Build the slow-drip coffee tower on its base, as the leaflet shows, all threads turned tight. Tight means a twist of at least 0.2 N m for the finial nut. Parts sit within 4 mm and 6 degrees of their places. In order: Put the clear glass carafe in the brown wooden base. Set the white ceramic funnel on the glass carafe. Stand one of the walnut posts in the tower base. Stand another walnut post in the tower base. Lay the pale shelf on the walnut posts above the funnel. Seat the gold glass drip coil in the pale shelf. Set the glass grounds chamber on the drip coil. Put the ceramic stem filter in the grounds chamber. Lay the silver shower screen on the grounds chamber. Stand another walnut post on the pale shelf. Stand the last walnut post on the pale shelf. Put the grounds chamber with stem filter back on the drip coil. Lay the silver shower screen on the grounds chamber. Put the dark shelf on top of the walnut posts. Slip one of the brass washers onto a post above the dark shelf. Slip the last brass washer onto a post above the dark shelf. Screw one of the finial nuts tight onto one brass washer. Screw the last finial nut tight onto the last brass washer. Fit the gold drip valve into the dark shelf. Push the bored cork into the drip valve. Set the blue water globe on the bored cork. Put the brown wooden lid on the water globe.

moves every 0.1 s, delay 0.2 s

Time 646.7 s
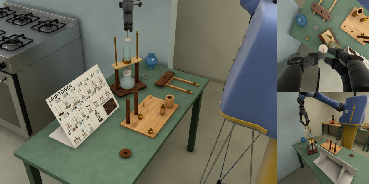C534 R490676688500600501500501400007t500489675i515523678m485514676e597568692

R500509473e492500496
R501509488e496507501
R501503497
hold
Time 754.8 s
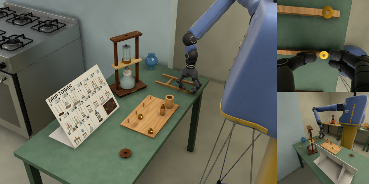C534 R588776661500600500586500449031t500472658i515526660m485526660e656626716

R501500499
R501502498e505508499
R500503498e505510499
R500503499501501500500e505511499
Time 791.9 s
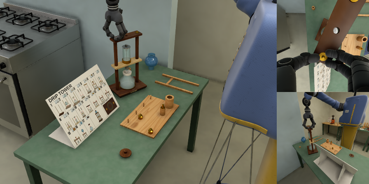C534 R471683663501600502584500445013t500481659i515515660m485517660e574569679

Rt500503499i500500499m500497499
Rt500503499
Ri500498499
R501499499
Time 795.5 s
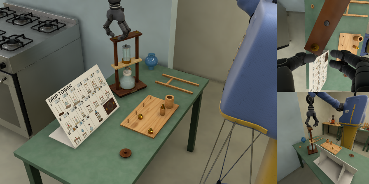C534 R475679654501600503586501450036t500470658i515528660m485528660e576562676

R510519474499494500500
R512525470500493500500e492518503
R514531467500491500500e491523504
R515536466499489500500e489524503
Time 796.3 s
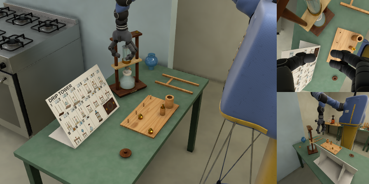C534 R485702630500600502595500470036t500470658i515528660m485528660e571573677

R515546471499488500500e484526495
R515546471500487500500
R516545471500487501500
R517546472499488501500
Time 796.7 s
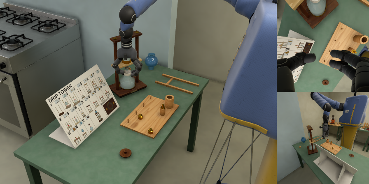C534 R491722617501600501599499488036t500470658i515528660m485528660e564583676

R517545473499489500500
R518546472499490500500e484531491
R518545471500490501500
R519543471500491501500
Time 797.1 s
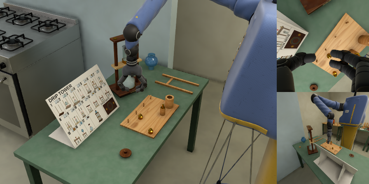C534 R498742605501600501600499506036t500470658i515528660m485528660e557596672

R519538473500492500500e491541495
R515530480499494500500e495536497
R510522487e497522498
R505511493500499501500
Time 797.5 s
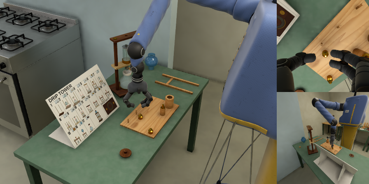C534 R505759595500600501598500518036t500470658i515528660m485528660e550610667

R502503496
hold
hold
R501503500
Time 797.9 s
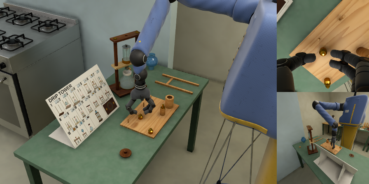C534 R508767591500600500598500522036t500470658i515528660m485528660e549616666

R501507499
R501512499
R500514499499500500500e508530508
R501515499e510533510
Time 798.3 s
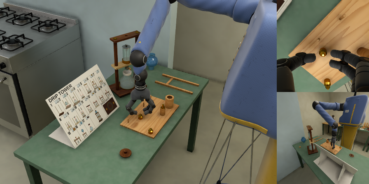C534 R508769591500600500598500522036t500470658i515528660m485528660e549617666

R501514500500500500500
R500507499
hold
hold
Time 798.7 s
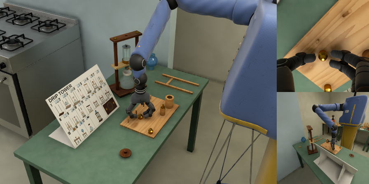C534 R508775591500600499598500522036t500470658i515528660m485528660e551627668

hold
hold
R500501499
R500503499
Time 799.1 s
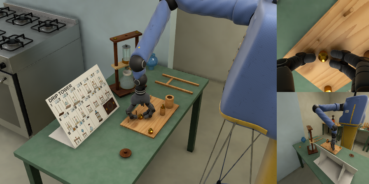C534 R508776591500600500598500522036t500470658i515528660m485528660e550627667

R501504499
R501503499
R501503499
R500499499
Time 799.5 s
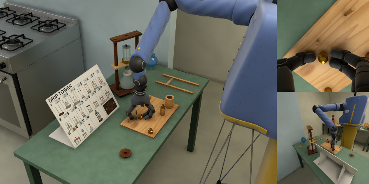C534 R509778591500600500598500522036t500470658i515528660m485528660e550628667

Rt500500501
hold
hold
R501499499
hold
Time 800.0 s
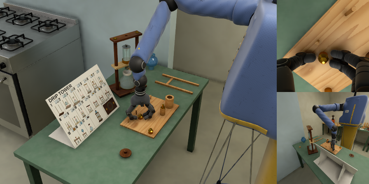C534 R508778591500600500598500522036t500470659i515529660m485528660e550628667

Rt500505500i500495500m500495500
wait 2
Rt500503500i500495500m500495500
Ri500495500m500496500
Rt500502500m500496500
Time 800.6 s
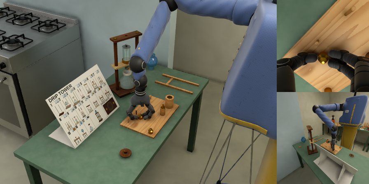C534 R508778591500600500598500522027t500475658i515524660m485524660e551628667

Rt500503500i500495500m500496500
Rt500504500i500495500m500496500
Rt500499500i500499500m500496500
Ri500501500m500496501
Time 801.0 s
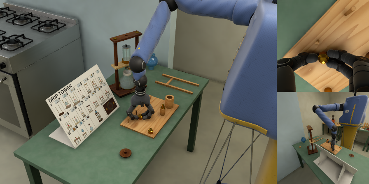C534 R508778591500600500598500522021t500476659i515520660m485520660e550628667

Rt500501499i500499499m500501500
R500500499t500504499i500497499m500500499
Ri500496499m500500499
Ri500497499
Rt500503499i500496499m500498499
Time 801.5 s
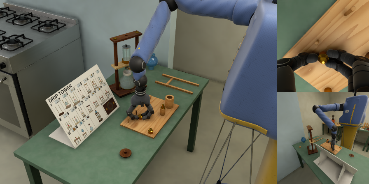C534 R508778591500600500598500522019t500477658i515519660m485517660e550628667

R500497499t500504499
R501488499t500504498m500497498
R501477500500499500500i500495498m500497499
R502467504500496500500t500505498i500494498m500496499
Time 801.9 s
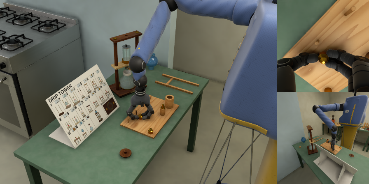C534 R508777591500600500598500522017t500478658i515518660m485517660e550628667

R504461509500493500500m500497499
R507456517500490500500e515465515
R509454524500488500500e520460518
R509454529500487499500
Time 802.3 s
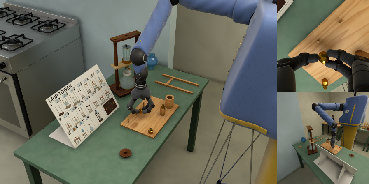C534 R509765593500600500596500528016t500479658i515518661m485516659e553619671

R508454531500485499500
R508456532500484499500
R506456533500484499500
R505456534500483499500e532464517
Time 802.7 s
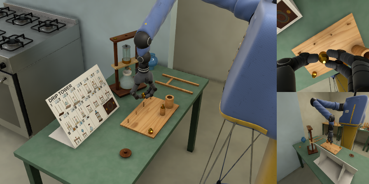C534 R513746605500600500589500546016t500479658i515518661m485516659e564602680

R504457534501483500500e532466515
R503457534501483500500e532468513
R502457533500482499500e532470511
R500457534500482499500e531471509
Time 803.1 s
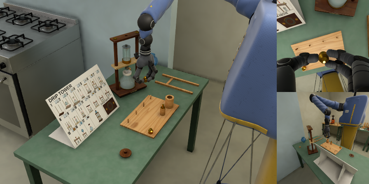C534 R515728620499600500575501566016t500479658i515518661m485516659e578587688

R499457535500482499500i500494496
R498457535500482499500
R496458535501483500500
R495459536501483500500
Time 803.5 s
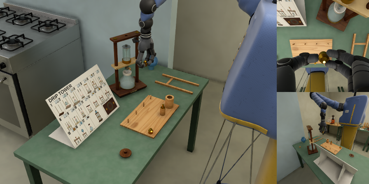C534 R515710635500600500554501584016t500479658i515518661m485516659e592574693

R495460537501483499500e521478500
R493462538500484499500e518479498
R492463539500485500500
R492467542501485500500
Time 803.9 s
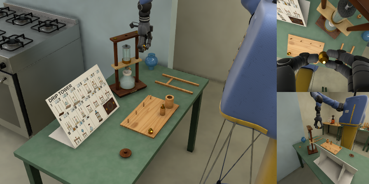C534 R514693651500600500531500595016t500479658i515518660m485516659e604564694

R491471544501486500500
R491478545501488500500
R492486543501490500500
R494498533501492500500e496500499
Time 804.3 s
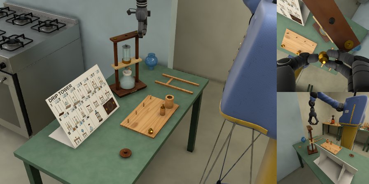C534 R510680669499600499509501600016t500479658i515518660m485516659e610557694

R497505522501495500500
R499504509
R501501502501499500500
R501498498
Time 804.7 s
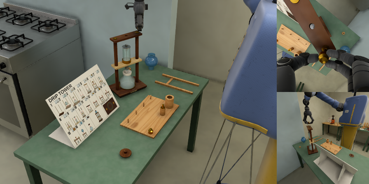C534 R507678685500600499497501600016t500479658i515518660m485516659e611556693

hold
hold
hold
R499499498
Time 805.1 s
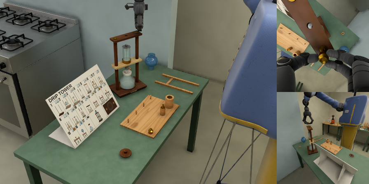C534 R507678685500600500496500600016t500479658i515518660m485516659e611557694

R498499498501500500500
R497499498502500500500
R496499498502500501500
R496500498502500501500
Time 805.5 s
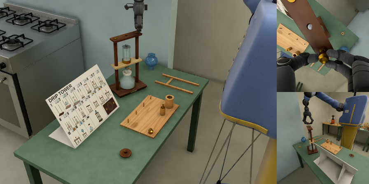C534 R506679685500600501496499600016t500479658i515518660m485516659e610557693

R497500498502500500500
R497501498502500500500
R497502498
R499503498501500501500
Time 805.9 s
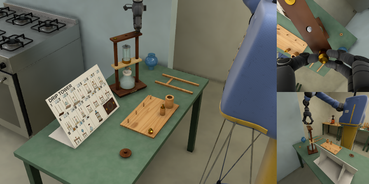C534 R504679685499600503496497600016t500479658i515518660m485516659e608556692

R500503499
R500503499
R500503498t500504499i500493496
R500498498
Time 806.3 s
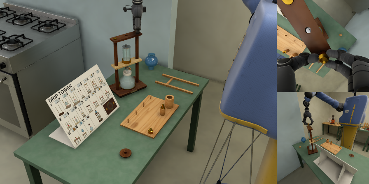C534 R504682685499600505496495600016t500479658i515518660m485516659e607557692

hold
hold
hold
hold
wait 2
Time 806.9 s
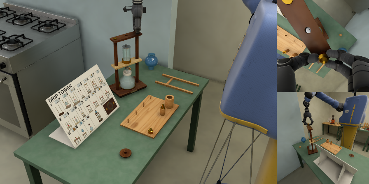C534 R504682685498600504496495600016t500479658i515518660m485516659e607558693

R500498498500510500500
R500499498500523501500
R500499499500531501500
R501500499500533501500
R501500498500532501500
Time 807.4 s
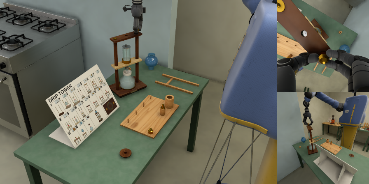C534 R503682685499600504518496598016t500479659i515517660m485517659e607559693

R501500498500532502500
R501499498500533502500
R501499498500533501500
R501499498500533501500
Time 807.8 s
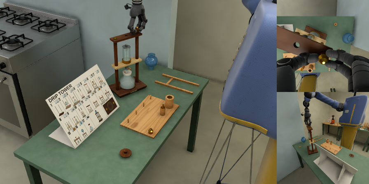C534 R503682686498600504562497579015t500479659i515517659m485517659e608563696

R501499498500533502500
R501500499500532502500
R501499499500532501500i500496498
R501499498500533501500
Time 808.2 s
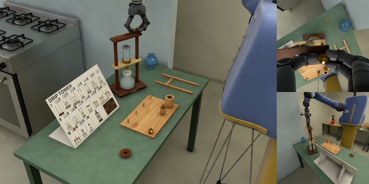C534 R503682686499600505592499540016t500479659i515517659m485517659e608567698

R501499498500533502500
R502500499500533502500
R502499499500532501500
R501499498500532501500
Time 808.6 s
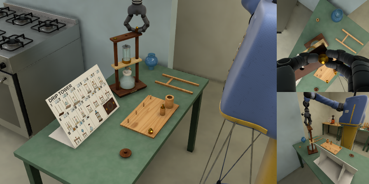C534 R503682686499600505600502493016t500478659i515517659m485517659e608571699

R501499498500533502500
R501499499500533502500
R502499499500532502500
R502499499500532502500
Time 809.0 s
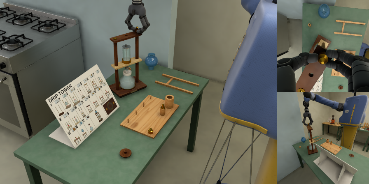C534 R503682686499600505585503447016t500478659i515516659m485516659e608575701

R501500498500533501500
R501499498500533501500t500505497i500497500
R501499498500532502500
R502499499500532502500
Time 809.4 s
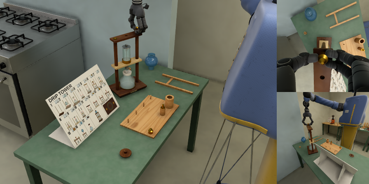C534 R503682686499600504550504414016t500478659i515516658m485516659e609579702

R502499499500533501500
R502499498501533501500
R502499498501533502500
R502499498500532502500
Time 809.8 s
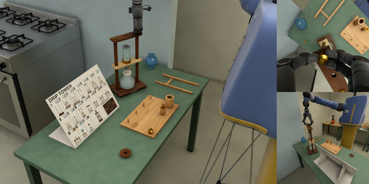C534 R503682686499600504504504400016t500478659i515516659m485517659e609582703

R502499498500532501500
R501499498500533501500t500506497m500496499
R501499498500533502500
R501499498500532502500
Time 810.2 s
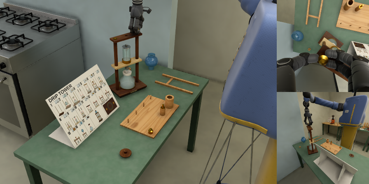C534 R504682686499600504457504410015t500479659i515515659m485517659e609585704

R501499498500532501500
R501499498500533501500
R501499498500533501500
R501499498500532502500
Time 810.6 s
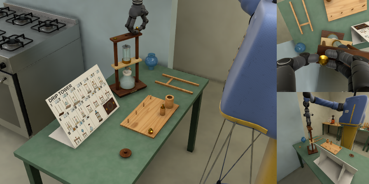C534 R504682686499600504420502440014t500479658i515515659m485517660e609585704

R501499498500532502500
R501499498500533501500
R501499498500533501500
R501499498500532501500
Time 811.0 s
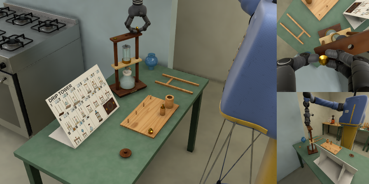C534 R504683686498600504402499479014t500480658i515515659m485517660e609585704

R501499498500532502500m500494498
R501499498500533502500
R501499498500533501500
R501499498500532501500
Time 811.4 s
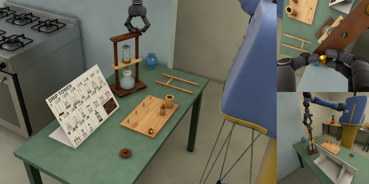C534 R504683685498600505406497533014t500480658i515515659m485517660e609585704

R501499498500532501500
R501499499500526501500
R501498499500513501500
hold
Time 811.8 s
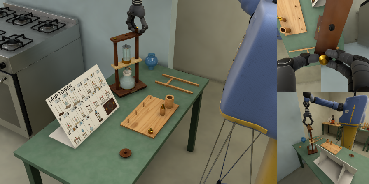C534 R503683685499600505431496572014t500480658i515516660m485517660e609585704

hold
R501498499498500499500t500503500m500495498
R501498499496496499500t500501500i500499500m500498499e498495498
R501498499496480499500t500499500i500501500m500501500e499487496
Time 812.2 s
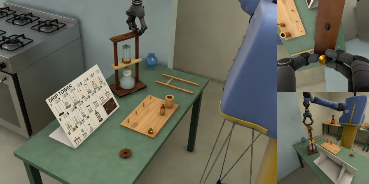C534 R503683685499600505436496577014t500480658i515516660m485517660e609585704

R501498499498462500500t500498499i500502500m500502500
R501498499500453500500t500497499i500503500m500504500
R501498498500451500500t500496500i500504500m500505500e498493497
R500498498500451500500t500495501i500507500m500506500
